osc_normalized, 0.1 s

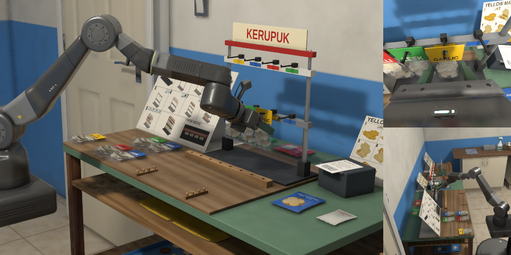R 688 -487 147, 86 -1 -51, -1 -100 0, 63. Base. Camera -591 -1712 617, 61 75 -26, 78 -63 1

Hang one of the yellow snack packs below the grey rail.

[0.022, -0.001, -0.001, 0.002, -0.024, 0.005, -0.06, 0.000, 0.000, 0.000]
